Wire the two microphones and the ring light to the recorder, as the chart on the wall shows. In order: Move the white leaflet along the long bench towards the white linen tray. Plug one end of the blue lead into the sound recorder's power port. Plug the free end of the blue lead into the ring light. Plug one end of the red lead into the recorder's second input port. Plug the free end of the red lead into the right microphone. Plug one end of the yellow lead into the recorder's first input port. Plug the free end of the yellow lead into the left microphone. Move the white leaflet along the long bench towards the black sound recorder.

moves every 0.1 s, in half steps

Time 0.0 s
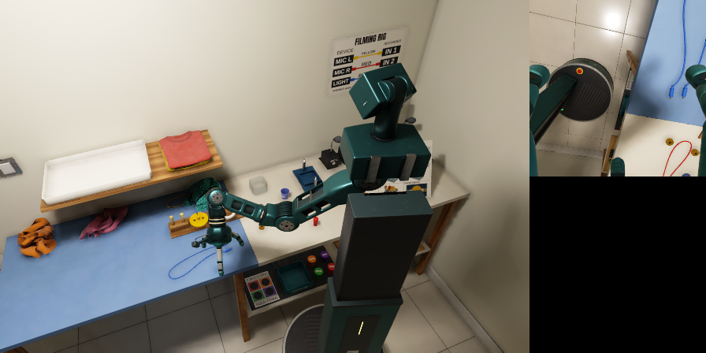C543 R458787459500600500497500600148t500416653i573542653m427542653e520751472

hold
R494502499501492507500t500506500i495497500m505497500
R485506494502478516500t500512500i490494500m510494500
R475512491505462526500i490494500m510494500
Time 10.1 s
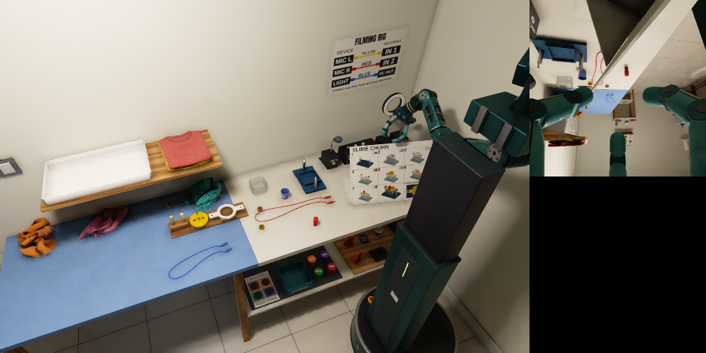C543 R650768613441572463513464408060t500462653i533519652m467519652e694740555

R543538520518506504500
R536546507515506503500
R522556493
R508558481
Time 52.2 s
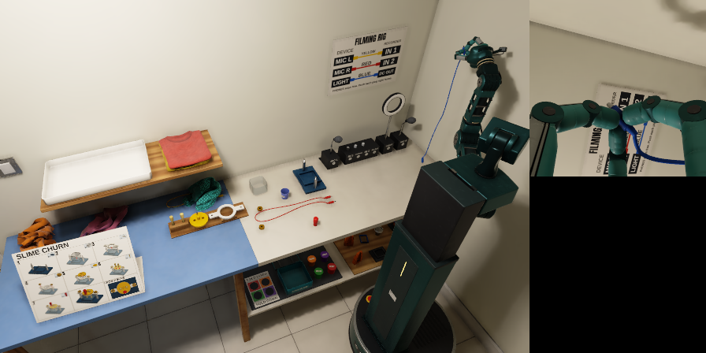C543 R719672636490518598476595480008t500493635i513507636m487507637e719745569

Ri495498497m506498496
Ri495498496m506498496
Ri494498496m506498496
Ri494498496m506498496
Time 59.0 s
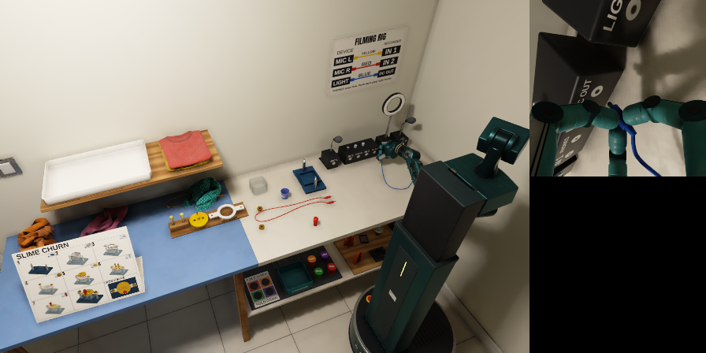C543 R663835657464578552519560423008t500492635i513507636m487507637e693813549

hold
hold
R498498501503500500500
R494504505514502505500
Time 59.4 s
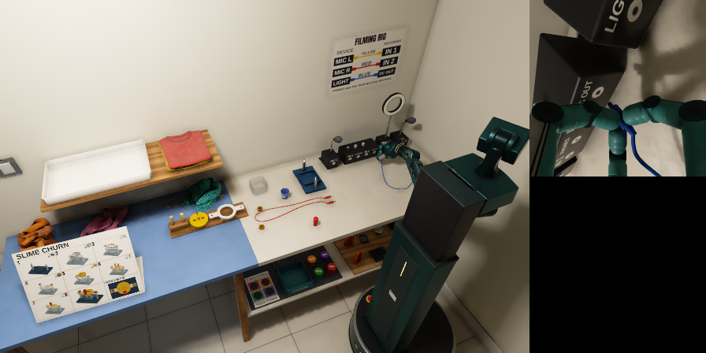C543 R663835657464577553519561423008t500493634i513507636m487507637e693813549

R489508511525504509500
R490508510525506509500
R495506507519506508500
R497504502511502504500
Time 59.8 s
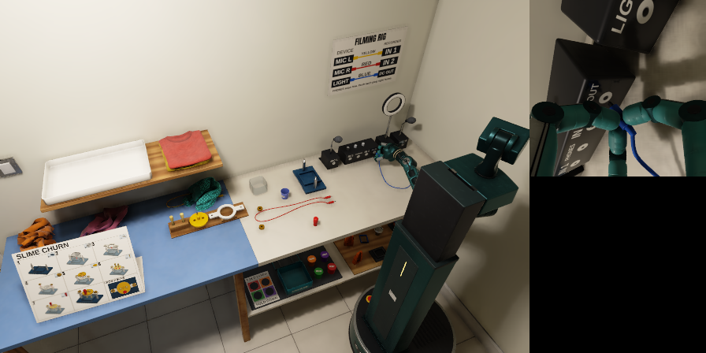C543 R661837660462565566511574434008t500493634i513507636m487507637e692817545

hold
hold
hold
R500500503
R498500507
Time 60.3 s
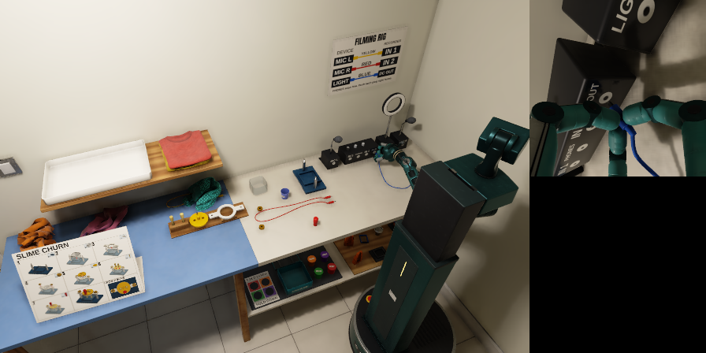C543 R660837660462564567512575435008t500493634i513507636m487507637e692817545

R497498510
R496500508
R498500507501500502500
R498498507505502503500
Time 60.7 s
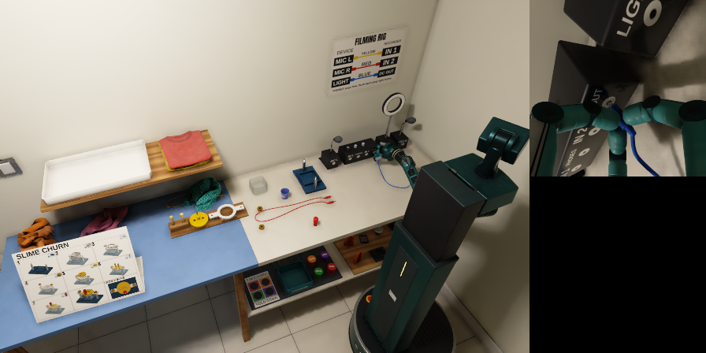C543 R660837662462564567511575435007t500493634i513507636m487507637e692815546

R499496506507502502500
hold
R500500500
hold
